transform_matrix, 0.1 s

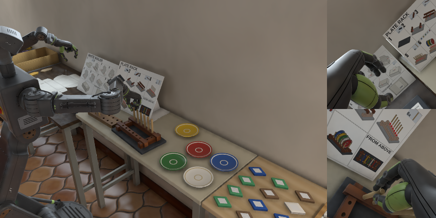R 565 -209 134, 0 1 -100, 100 -7 0, 4, tips 15 35 124, 24 52 125, 6 55 126, -10 42 59, -22 41 54. L 480 290 347, 17 -5 -98, -95 25 -18, 44, tips 15 -17 124, 24 -76 126, 6 -76 125, -10 -40 66, -22 -39 59. Base. Camera -357 -1463 998, 59 64 -49, 72 -69 -3
right matrix: 0.070 0.998 0.000 0.565 0.998 -0.070 0.006 -0.209 0.006 0.000 -1.000 0.134; gripper: 0.004; thumb: 0.015 0.035 0.124; index: 0.024 0.052 0.125; middle: 0.006 0.055 0.126; ring: -0.010 0.042 0.059; little: -0.022 0.041 0.054
left matrix: -0.253 -0.952 0.172 0.480 -0.968 0.247 -0.051 0.290 0.006 -0.179 -0.984 0.347; gripper: 0.044; thumb: 0.015 -0.017 0.124; index: 0.024 -0.076 0.126; middle: 0.006 -0.076 0.125; ring: -0.010 -0.040 0.066; little: -0.022 -0.039 0.059
base: 0.000 0.000 0.000

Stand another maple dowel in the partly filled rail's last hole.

right matrix: 0.070 0.998 0.001 0.566 0.998 -0.070 0.006 -0.210 0.006 0.001 -1.000 0.129; gripper: 0.000; thumb: 0.015 0.039 0.123; index: 0.024 0.051 0.125; middle: 0.006 0.052 0.124; ring: -0.010 0.041 0.059
left matrix: -0.252 -0.952 0.172 0.480 -0.968 0.248 -0.050 0.290 0.005 -0.179 -0.984 0.347; thumb: 0.015 -0.018 0.124; index: 0.024 -0.076 0.125; little: -0.021 -0.039 0.060
